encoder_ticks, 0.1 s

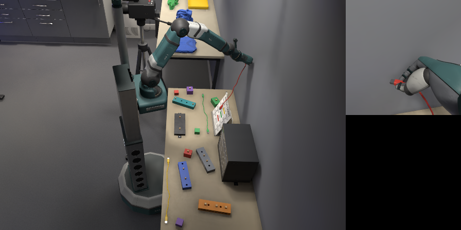R joints 0 24 102 3 60, 720 36 432, 42 52 -74, 72 -69 -7, 1, tips 16 36 124, 16 58 125, 7 45 62. Torso joints 836. Base. Camera -180 -1184 1423, 21 65 -73, 96 -29 2
2048,2323,3207,2087,2729,1,16,36,124,16,58,125,7,45,62,836,0,0,2048

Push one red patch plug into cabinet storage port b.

2049,2324,3206,2087,2728,0,20,66,110,22,28,109,7,45,62,836,3,0,2049
